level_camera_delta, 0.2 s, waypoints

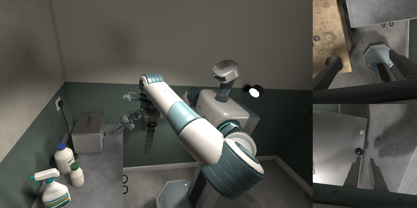R -250 853 941, -77 58 -26, 58 81 10, 22. L 9 468 494, 0 100 0, -19 0 98, 128. Camera 906, 6 50 86, 99 -12 0

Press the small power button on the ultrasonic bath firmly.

R483508554509507493500 L500500500500500500500
